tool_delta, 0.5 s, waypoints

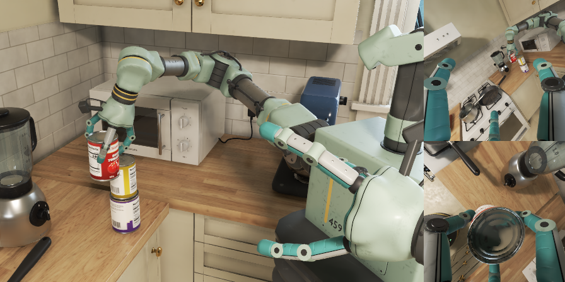R -266 459 983, -39 92 3, -7 -6 100, 69, tips 0 -46 146, 35 21 146, -36 21 146. L 99 239 432, -69 7 72, 72 1 69, 142, tips 0 82 147, 71 -41 147, -71 -41 147. Camera 761, 1 40 92, 100 -2 0

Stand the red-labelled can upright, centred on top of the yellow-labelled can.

R507510481500500500485t500535488i459474476m544475476 L500500500500500500500
